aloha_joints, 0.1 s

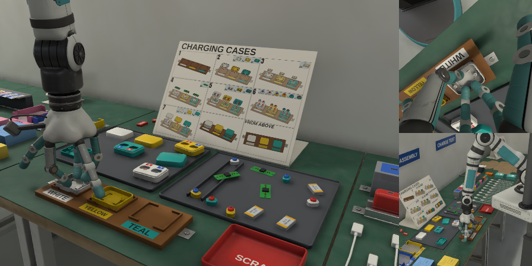R joints -45 43 128 0 9 23, 324 266 33, 0 0 -100, 93 37 0, 21, tips 0 -18 147, 112 -36 129, 11 15 147, -11 15 147, -111 -36 131. Torso joints 781. Base. Camera 136 -395 370, 58 74 -35, 79 -61 2
[-0.788, 0.753, 2.229, 0.002, 0.159, 0.403, 0.13, 0.000, -0.018, 0.147, 0.112, -0.036, 0.129, 0.011, 0.015, 0.147, -0.011, 0.015, 0.147, -0.111, -0.036, 0.131, 0.781, 0.000, 0.000, 0.000]

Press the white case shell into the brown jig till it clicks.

[-0.787, 0.750, 2.232, 0.001, 0.157, 0.403, 0.14, 0.000, -0.018, 0.147, 0.112, -0.036, 0.129, 0.011, 0.016, 0.148, -0.010, 0.015, 0.147, -0.113, -0.037, 0.129, 0.781, 0.000, 0.000, 0.000]
